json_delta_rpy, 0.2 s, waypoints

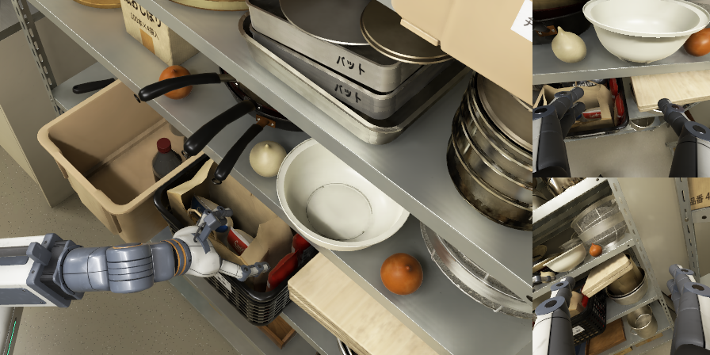R 653 -195 1236, 78 62 -10, 54 -74 -40, 126, tips 0 -75 146, 12 74 147, -12 74 147. L 598 225 1245, 66 49 -57, 59 -81 -3, 103, tips 0 61 146, 12 -60 147, -12 -60 147. Camera 612 -296 2207, 3 57 -82, 100 0 3

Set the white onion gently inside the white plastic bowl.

{"right": {"position": {"x": 0.0, "y": 0.2, "z": 0.2}}, "left": {"position": {"x": -11.7, "y": 14.8, "z": -1.4}, "rotation": {"roll": 5.3, "pitch": -2.0, "yaw": 8.4}, "thumb": {"thumb_x": 0.0, "thumb_y": 0.2, "thumb_z": -0.1}, "index": {"index_x": 0.0, "index_y": -0.9, "index_z": -0.1}, "middle": {"middle_x": 0.0, "middle_y": -0.9, "middle_z": -0.1}}}
